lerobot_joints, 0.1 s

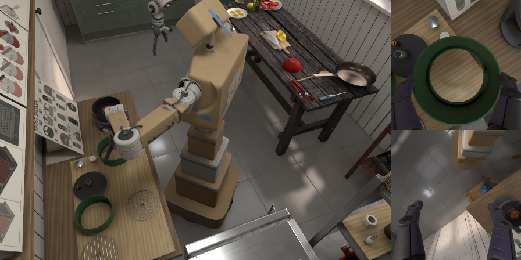R joints 132 18 -107 96 -84 39 75, 372 -174 1236, 0 0 -100, 0 100 0, 126, tips 0 -74 146, 0 74 147. L joints 103 79 -112 128 -70 -21 -125, 343 432 1025, 34 5 -94, 14 -99 0, 126, tips 0 87 138, 0 -85 139. Torso joints 628. Base. Camera -332 1029 2148, 24 -60 -77, -92 -39 2
{"right_j1.pos": 132.3, "right_j2.pos": 17.9, "right_j3.pos": -106.6, "right_j4.pos": 96.5, "right_j5.pos": -83.8, "right_j6.pos": 39.2, "right_j7.pos": 74.7, "right_grip.pos": 100, "right_thumb_x.pos": 0.0, "right_thumb_y.pos": -74.4, "right_thumb_z.pos": 146.1, "right_index_x.pos": 0.0, "right_index_y.pos": 73.6, "right_index_z.pos": 146.7, "left_j1.pos": 103.4, "left_j2.pos": 78.6, "left_j3.pos": -112.4, "left_j4.pos": 128.1, "left_j5.pos": -69.5, "left_j6.pos": -20.9, "left_j7.pos": -125.5, "left_grip.pos": 100, "left_thumb_x.pos": 0.0, "left_thumb_y.pos": 86.9, "left_thumb_z.pos": 138.0, "left_index_x.pos": 0.0, "left_index_y.pos": -85.0, "left_index_z.pos": 139.4, "t1.pos": 627.8, "forward.pos": 0.0, "left.pos": 0.0, "turn_left.pos": 0.0}

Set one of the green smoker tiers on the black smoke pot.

{"right_j1.pos": 132.2, "right_j2.pos": 18.1, "right_j3.pos": -106.4, "right_j4.pos": 96.9, "right_j5.pos": -83.7, "right_j6.pos": 39.0, "right_j7.pos": 75.1, "right_grip.pos": 100, "right_thumb_x.pos": 0.0, "right_thumb_y.pos": -74.4, "right_thumb_z.pos": 146.1, "right_index_x.pos": 0.0, "right_index_y.pos": 73.6, "right_index_z.pos": 146.8, "left_j1.pos": 106.2, "left_j2.pos": 68.9, "left_j3.pos": -110.7, "left_j4.pos": 124.9, "left_j5.pos": -71.9, "left_j6.pos": -16.3, "left_j7.pos": -121.1, "left_grip.pos": 100, "left_thumb_x.pos": 0.0, "left_thumb_y.pos": 54.5, "left_thumb_z.pos": 148.5, "left_index_x.pos": 0.0, "left_index_y.pos": -29.7, "left_index_z.pos": 149.5, "t1.pos": 628.9, "forward.pos": -0.1, "left.pos": 0.0, "turn_left.pos": 0.0}
